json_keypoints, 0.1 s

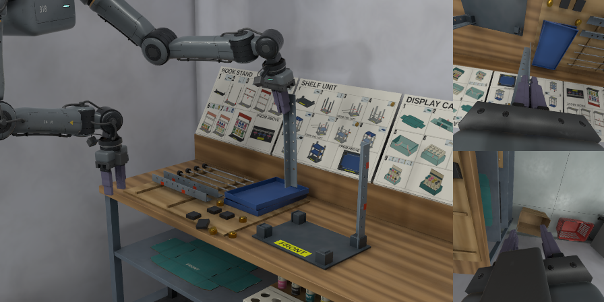R 210 36 139, 4 -1 -100, -29 -96 0, 48. L 688 228 356, 18 25 -95, -80 59 0, 7. Base. Camera 889 -1557 754, -20 94 -28, 98 20 -1
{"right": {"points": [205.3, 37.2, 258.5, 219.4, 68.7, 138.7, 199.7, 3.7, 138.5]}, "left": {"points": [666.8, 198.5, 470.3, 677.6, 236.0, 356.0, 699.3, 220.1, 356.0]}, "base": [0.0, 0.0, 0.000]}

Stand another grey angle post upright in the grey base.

{"right": {"points": [206.4, 36.3, 258.7, 220.5, 67.9, 138.9, 200.8, 2.9, 138.6]}, "left": {"points": [667.6, 197.2, 471.3, 681.3, 232.8, 357.1, 697.4, 221.0, 357.1]}, "base": [27.3, -27.3, -0.013]}
